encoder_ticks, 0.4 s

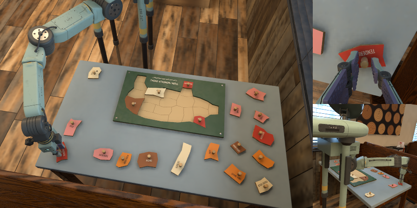R joints 37 97 -106 60 -76 79 93, 879 -93 35, 0 0 -100, 95 31 0, 23. Torso joints 607. Base. Camera 1187 388 1069, -51 -8 -86, -16 99 0
2464,3149,836,2726,1187,2951,3102,23,607,0,0,2048

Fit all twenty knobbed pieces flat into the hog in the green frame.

2464,3147,835,2725,1186,2948,3102,8,607,0,0,2048
